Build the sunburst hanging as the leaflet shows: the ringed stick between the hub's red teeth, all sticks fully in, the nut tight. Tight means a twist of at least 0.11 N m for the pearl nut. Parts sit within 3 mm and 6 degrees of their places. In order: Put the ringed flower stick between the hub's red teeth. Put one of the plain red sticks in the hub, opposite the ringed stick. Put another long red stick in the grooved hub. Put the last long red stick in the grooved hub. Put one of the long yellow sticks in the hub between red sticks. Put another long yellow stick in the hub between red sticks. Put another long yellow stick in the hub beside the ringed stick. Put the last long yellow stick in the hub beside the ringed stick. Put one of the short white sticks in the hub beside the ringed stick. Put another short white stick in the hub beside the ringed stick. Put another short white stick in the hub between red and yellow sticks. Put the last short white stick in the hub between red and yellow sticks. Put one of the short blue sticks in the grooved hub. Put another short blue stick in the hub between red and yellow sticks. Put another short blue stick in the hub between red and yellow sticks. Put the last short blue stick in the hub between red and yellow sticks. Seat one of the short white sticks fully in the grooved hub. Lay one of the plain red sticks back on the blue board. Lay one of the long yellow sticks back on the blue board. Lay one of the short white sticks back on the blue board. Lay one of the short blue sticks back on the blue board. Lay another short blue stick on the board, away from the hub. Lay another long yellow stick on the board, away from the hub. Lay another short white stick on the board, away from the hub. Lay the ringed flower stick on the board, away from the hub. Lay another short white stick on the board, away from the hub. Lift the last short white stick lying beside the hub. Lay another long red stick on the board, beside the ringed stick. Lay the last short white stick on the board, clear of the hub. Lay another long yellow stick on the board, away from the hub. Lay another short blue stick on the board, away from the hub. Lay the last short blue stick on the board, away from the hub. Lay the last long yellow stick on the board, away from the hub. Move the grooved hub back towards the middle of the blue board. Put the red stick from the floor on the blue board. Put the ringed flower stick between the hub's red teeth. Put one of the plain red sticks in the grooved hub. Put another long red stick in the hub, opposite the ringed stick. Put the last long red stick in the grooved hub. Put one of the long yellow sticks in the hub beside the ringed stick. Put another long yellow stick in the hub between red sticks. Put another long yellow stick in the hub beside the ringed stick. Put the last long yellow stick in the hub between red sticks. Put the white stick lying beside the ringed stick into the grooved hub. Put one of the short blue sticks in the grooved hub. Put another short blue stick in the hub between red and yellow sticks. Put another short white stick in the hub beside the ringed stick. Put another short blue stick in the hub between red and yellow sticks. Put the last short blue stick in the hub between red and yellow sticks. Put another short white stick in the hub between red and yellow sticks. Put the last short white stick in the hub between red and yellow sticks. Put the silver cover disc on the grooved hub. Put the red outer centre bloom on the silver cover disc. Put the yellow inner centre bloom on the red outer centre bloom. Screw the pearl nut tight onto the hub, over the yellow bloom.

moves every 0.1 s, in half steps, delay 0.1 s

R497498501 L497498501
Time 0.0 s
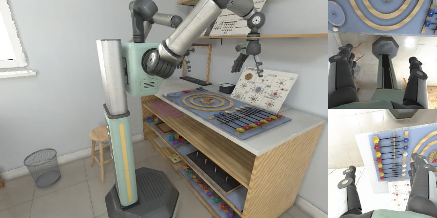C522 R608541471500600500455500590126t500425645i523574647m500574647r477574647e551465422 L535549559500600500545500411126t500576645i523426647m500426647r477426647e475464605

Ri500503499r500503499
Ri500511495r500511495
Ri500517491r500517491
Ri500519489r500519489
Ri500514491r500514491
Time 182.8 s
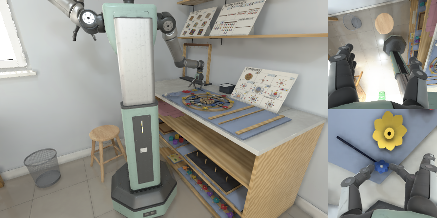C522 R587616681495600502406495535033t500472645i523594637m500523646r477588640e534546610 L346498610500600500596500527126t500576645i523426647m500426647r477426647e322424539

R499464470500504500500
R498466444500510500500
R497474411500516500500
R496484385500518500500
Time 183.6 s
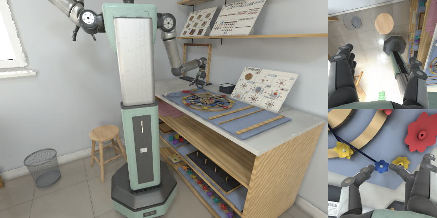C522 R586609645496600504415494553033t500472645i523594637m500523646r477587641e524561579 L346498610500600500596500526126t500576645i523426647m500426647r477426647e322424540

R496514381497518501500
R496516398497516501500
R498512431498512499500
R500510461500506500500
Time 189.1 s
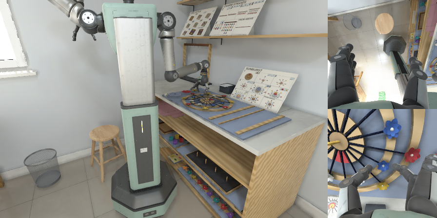C522 R582610613496600504430494571046t500467645i523598633m500531647r477601631e513564561 L346498610500600501596500526126t500576645i523426647m500426647r477426647e322424540

R500500500500500500500
hold
Re494500504
Ri500504496e484502513
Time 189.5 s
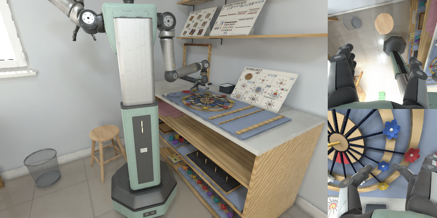C522 R582610614496600504430494571046t500467645i523598633m500531647r477601631e513564561 L346498610500600500596500526126t500576645i523426647m500426647r477426647e322424540

Re475502521
Re474502524
Re477500526
Ri500504496e479500526
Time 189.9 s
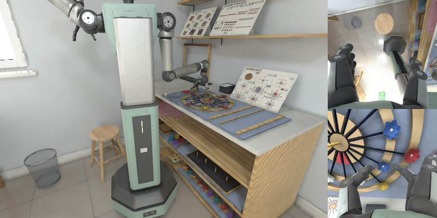C522 R582610614496600504430494571046t500467645i523598633m500531647r477601631e507564566 L346498610500600500596500526126t500576645i523426647m500426647r477426647e322424540

Re483500528
Re485498529
Re488496532
Ri500504496e492496533
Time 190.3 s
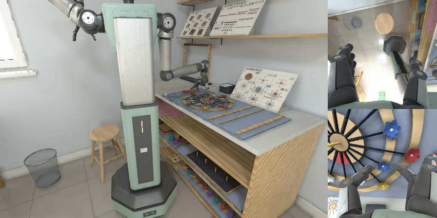C522 R582610614496600504430494571046t500467645i523598634m500531647r477601631e504564573 L346498610500600500596500526126t500576645i523426647m500426647r477426647e322424540

Re494496532
Re498496533
Re499494536
Re503494537
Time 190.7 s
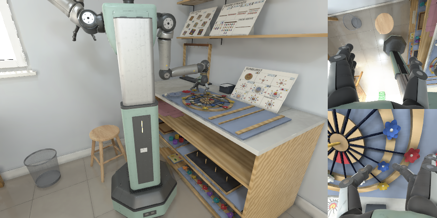C522 R582610613496600504430494571046t500467645i523597634m500531647r477601631e503563580 L346498610500600500596500526126t500576645i523426647m500426647r477426647e322424540

R500500500i500504497e505492538
R498500495499502502500t500501500i500505495m500498500r500502498e502492535
R488498474501514503500t500505500m500494500e485494522
R476500450503528503500t500508500m500491500e462496509
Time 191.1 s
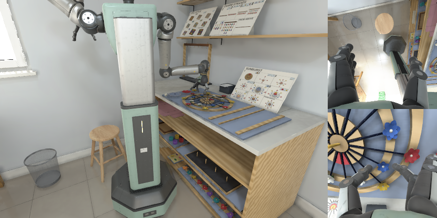C522 R581610611495600505433493574044t500468645i523599633m500529647r477601631e502561587 L346498610500600500596500526126t500576645i523426647m500426647r477426647e322424540

R460504425506544502500t500511500m500489500r500502498e440494505
R451508404507556503500t500511500m500493500e429488507
R445510398507562503500t500504500m500495500
R449512404507558503500t500504500m500496500e444478528
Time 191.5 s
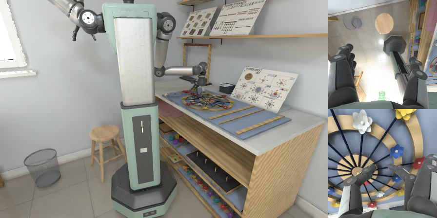C522 R571612593496599512467487594024t500478645i523598633m500520647r477600631e488558590 L346498610500600501596500526126t500576645i523426647m500426647r477426647e322424540

R464512431506540502500t500501500m500497499r500502498e470482529
R481510461502524501500t500504499i500502498m500493498r500499500e485492516
R493506480t500502500i500505496m500499500r500502498e491498501
Rt500501500m500498500
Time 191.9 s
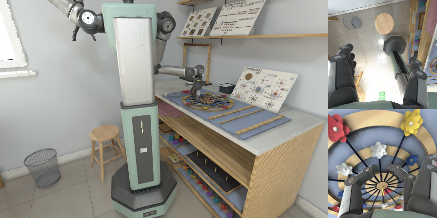C522 R565614583498599516488484598016t500480644i523597634m500515646r477598634e483555595 L346499610500600500596500527126t500576645i523426647m500426647r477426647e322424540

Rt500503499i500502498m500496499r500502498
Rt500499500i500503497m500501500r500504496
R503502499t500502500i500501499m500496499r500503497
R505512498504502501500t500501501i500504496m500499501r500505495
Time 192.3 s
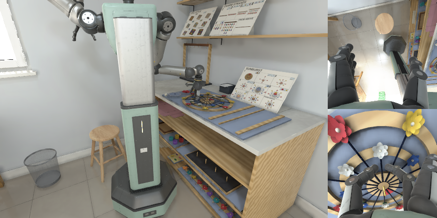C522 R565614583498599515488484598015t500481644i523598633m500514646r477597634e483556594 L346498610500600500596500526126t500576645i523426647m500426647r477426647e322424540

R508522497508502501500t500503501m500497501
R507524498t500504501m500498501
R504518500t500504500m500496500
Rt500505500m500495500
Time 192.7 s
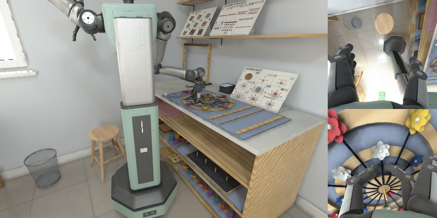C522 R566619583498598519489481598008t500485645i523598633m500511646r477598633e485556595 L346498610500600500596500526126t500576645i523426647m500426647r477426647e322424540

R501502498t500505500
R501500498t500505500m500496500
Rt500505500m500499500
Rt500502499i500504496m500495498r500504496
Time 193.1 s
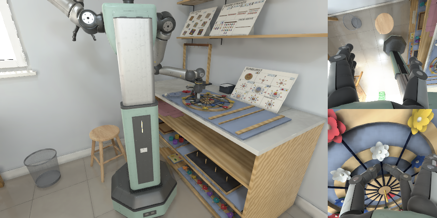C522 R566619582498598519489481598002t500489645i523598633m500508647r477598633e485556595 L346498610500600500596500526126t500576645i523426647m500426647r477426647e322424540

Rt500505497i500501499m500490495r500502499
Ri500497502m500489495r500498502
Rt500506497i500495504m500489495r500495504
Ri500495504m500490496r500493505
